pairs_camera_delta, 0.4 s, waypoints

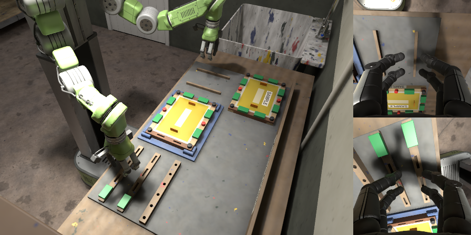R -177 160 853, 0 69 73, -75 -48 45, 38, tips 18 -27 146, 18 27 147, -18 27 147, -18 -27 147. L 158 -306 1238, 0 69 73, 45 -65 61, 30, tips 18 23 146, 18 -23 146, -18 -23 147, -18 23 147. Base. Camera 813, 0 -69 -72

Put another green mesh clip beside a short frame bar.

R: position x=-52 y=+54 z=-38 rotation rx=-0.4 ry=-9.3 rz=-10.0 thumb thumb_x=+0 thumb_y=+1 thumb_z=+0 index index_x=+0 index_y=+0 index_z=+0 middle middle_x=+0 middle_y=+0 middle_z=+0 ring ring_x=+0 ring_y=-1 ring_z=+0 | L: position x=+0 y=+0 z=+0 grip=+1 thumb thumb_x=+0 thumb_y=+1 thumb_z=+0 index index_x=+0 index_y=-1 index_z=+0 middle middle_x=+0 middle_y=+0 middle_z=+0 ring ring_x=+0 ring_y=+0 ring_z=+0 | base forward=+0 left=+0 turn_left=+0.0
